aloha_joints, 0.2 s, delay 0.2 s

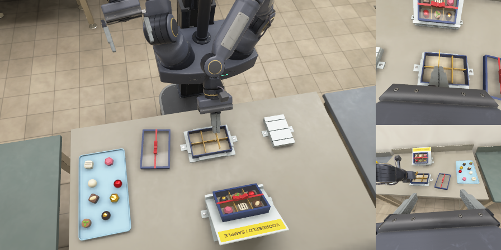R joints 20 -58 -10 128 12 58 133, 232 -314 270, 81 11 -58, 12 -99 -3, 110. L joints -55 44 -12 101 116 -35 93, 490 -89 72, 64 -3 -77, -4 -100 0, 1. Torso joints 479. Camera 827 -290 851, -43 12 -89, 22 97 3
[-0.963, 0.773, -0.213, 1.766, 2.017, -0.607, 1.618, 0.01, 0.350, -1.005, -0.177, 2.240, 0.207, 1.014, 2.319, 1.00, 0.479]

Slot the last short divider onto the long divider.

[-0.966, 0.803, -0.231, 1.774, 1.986, -0.577, 1.663, 0.00, 0.350, -1.005, -0.177, 2.240, 0.207, 1.014, 2.320, 1.00, 0.479]
